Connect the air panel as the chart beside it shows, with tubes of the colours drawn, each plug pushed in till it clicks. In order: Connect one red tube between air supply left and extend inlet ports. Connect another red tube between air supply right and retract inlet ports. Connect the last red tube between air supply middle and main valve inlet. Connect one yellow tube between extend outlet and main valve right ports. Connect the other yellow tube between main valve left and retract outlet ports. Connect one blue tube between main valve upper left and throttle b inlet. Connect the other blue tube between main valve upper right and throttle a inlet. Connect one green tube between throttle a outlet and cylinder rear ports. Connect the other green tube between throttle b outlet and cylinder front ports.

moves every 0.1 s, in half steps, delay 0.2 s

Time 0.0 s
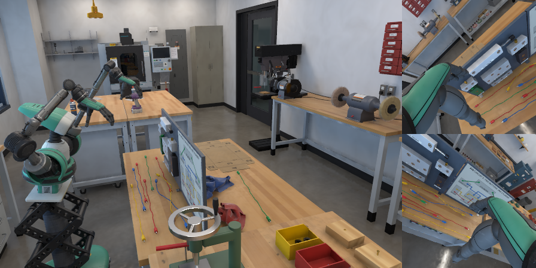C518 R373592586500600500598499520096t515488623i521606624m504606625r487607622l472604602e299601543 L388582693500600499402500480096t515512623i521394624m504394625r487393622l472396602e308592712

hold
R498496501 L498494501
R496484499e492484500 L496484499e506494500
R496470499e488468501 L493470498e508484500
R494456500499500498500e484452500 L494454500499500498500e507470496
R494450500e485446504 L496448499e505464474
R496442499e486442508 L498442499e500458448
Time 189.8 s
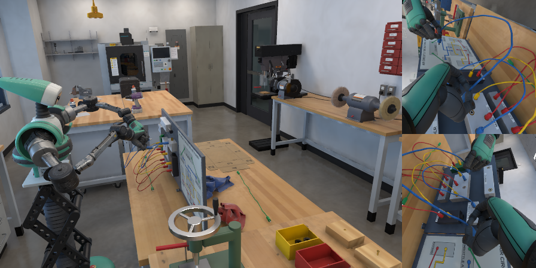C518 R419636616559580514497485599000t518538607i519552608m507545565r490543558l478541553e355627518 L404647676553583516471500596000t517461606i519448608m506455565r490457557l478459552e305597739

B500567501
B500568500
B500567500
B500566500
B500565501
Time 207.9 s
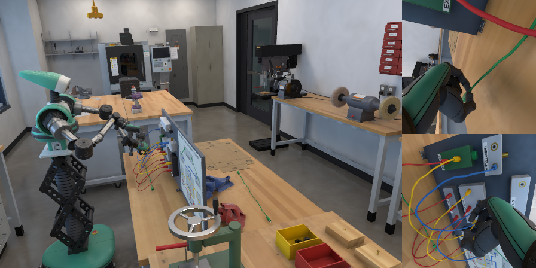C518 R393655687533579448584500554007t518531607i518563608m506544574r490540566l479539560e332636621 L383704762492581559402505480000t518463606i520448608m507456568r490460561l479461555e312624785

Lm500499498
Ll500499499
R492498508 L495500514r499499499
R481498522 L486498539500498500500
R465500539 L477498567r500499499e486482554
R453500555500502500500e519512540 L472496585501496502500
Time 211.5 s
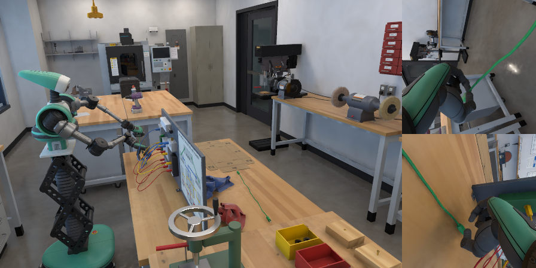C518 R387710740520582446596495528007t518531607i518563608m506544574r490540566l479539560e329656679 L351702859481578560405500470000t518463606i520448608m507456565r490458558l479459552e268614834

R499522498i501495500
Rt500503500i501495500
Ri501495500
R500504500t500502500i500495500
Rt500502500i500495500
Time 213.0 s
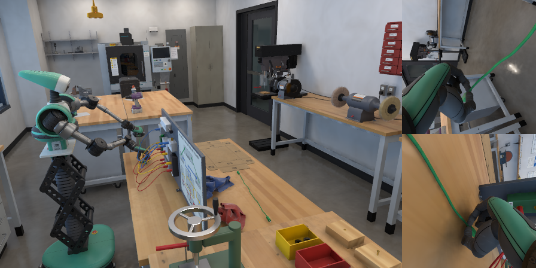C518 R387713740520582446596495527000t518536606i519551608m506544573r490540565l478539559e329656679 L351702859481578560405500470000t518463606i520448608m507456565r490458558l479459552e268614834

R498454507t500503499m500500497r500500497
R496454507m500500497l500500498
R497470505m500500497r500501497l500500498
Rm500500497
Rl500501498
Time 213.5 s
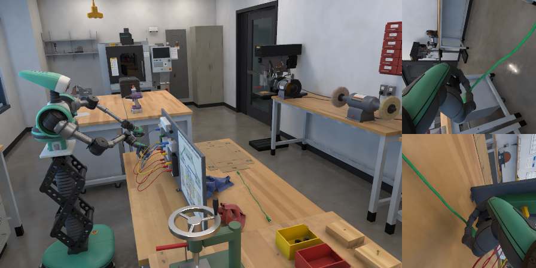C518 R386704742520582446596494528000t518537606i519551607m507544568r491540560l479540555e331654679 L351702859481578560405500470000t518463606i520448608m507456565r490458558l479459552e268614834

Rr499501499
hold
hold
hold
hold
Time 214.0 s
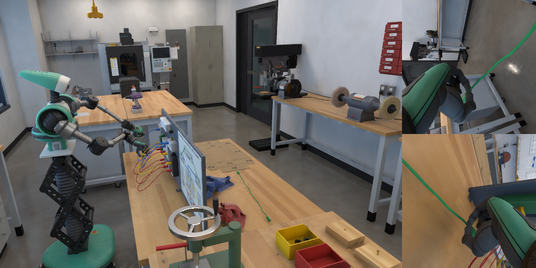C518 R387703742520582446596495528000t518537606i519551608m507544566r490542558l479541553e331654679 L351702859481578560405500470000t518463606i520448608m507456565r490458558l479459552e268614834

hold
hold
Le488514501
Le480532501
Le478536502
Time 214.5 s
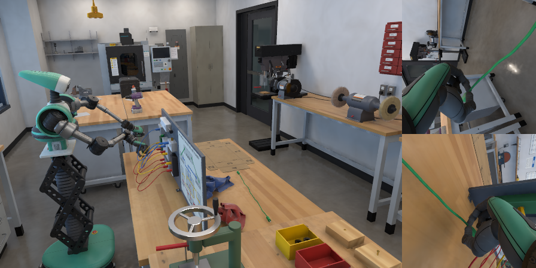C518 R387703742520582446596495527000t518537606i519551608m507544566r490542558l478541553e331654679 L351702859481578560405500470000t518463606i520448608m507456565r490458558l479459552e267615834

Le477538500
Le481536499
L499498502e481534497
Le482536495
L498498501e479540493
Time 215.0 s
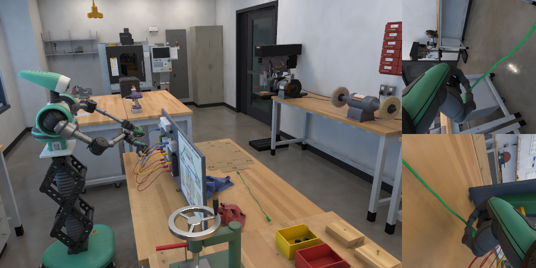C518 R387703742520582446596495528000t518537606i519551608m507544566r490542558l478541553e331654679 L351702858481578560405500470000t518463606i520448608m507456565r490458558l479459552e262624834

Le483538492
Le485538492
Le487538489
Le486540487
Le487540485
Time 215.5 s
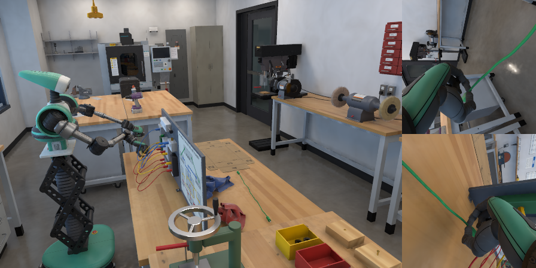C518 R386703742520582446596495528000t518537606i519551608m507544566r490542558l478541553e331654679 L351702858481578560405500470000t518463606i520448608m507456565r490458558l479459552e257633832

L498500501e489542482
Le488544478
Le490544478
hold
hold
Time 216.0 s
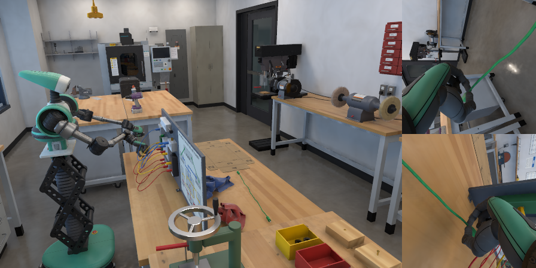C518 R387703742520582446596495527000t518537606i519551608m507544566r490542558l478541553e331654679 L351702858482578560405500470000t518463606i520448608m507456565r490458558l479459552e254644828

L500498500
hold
hold
hold
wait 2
R498474507 L500476494
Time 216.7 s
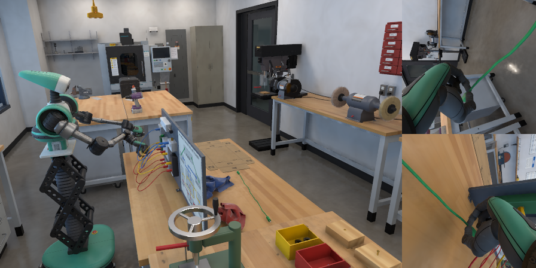C518 R387703742520582446596495528000t518537606i519551608m507544566r490542558l478541553e331654679 L351702859482578560405501470000t518463606i520448608m507456565r490458558l479459552e254645827

R495444514 L500450485500498500500
R495412518t500504498i501496498 L501422475i500504498
R494398516 L502412464500500500500
R498396507498490501500e526466495 L509414450498508499500
R501404496498480501500e530470473 L516424437496518495500t500495498i501505498m500500499r499499499
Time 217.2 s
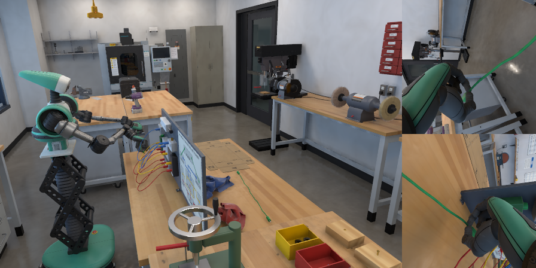C518 R386688745520582447596495528000t518537606i520551608m507544566r490542558l478541553e333651680 L351689854482578560405501470000t518463606i519448608m507456565r490458558l479459552e253642829

R507414479498470501500m500500499e532476450 L523436425495526491500t500494497i501505497m500500498l500500499
R508420471499464502500e530480438 L528446413495532491500t500495498r500499498
R513422465499460502500 L531452408493534490500i501504498r500499499
R515424463499460504500 L533452408493534490500t500496498
R515426463499460504500 L533454408492534488500m500500501r500500501
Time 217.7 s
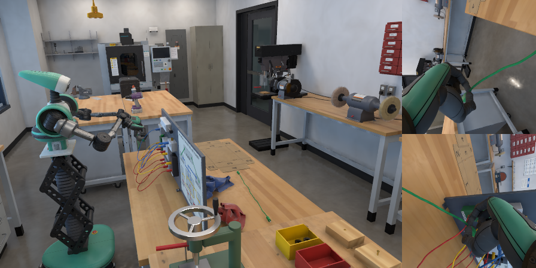C518 R388666740532582453586496552000t518537606i520551608m507544565r490542558l478541553e340644668 L358673835501581559401507491000t518463606i519448608m507456564r490457557l478459552e252639831

R515424463499460502500 L533454408492536488500
R515424463499460502500t500505498m500501499r500501499l500501499 L533454408492536488500l500500501
R514424461501460502500t499504498 L533454408493536490500
R516424460501460504500t500505498i501495497 L535456407493534490500
R516424460499460502500m500500499 L535456409492534488500
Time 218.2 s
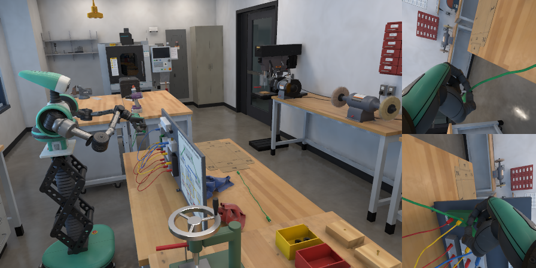C518 R392648732545583466562498578000t518537606i520551608m507545564r490542557l478541552e344638651 L367662811525583549404517521000t518463606i520448608m507455565r490457557l478459552e256639830

R517424462499460502500t500506497i501494496r500500499l500500499 L533456410492536488500
R516424460499460502500t500507497i500493496 L533454410492536488500
R516424460499460504500t500508496i500492495r500501499 L533454410492536488500t500495498
R518424460499460504500 L535456409492534488500t500496498
R518424462501460504500 L535456409492534488500
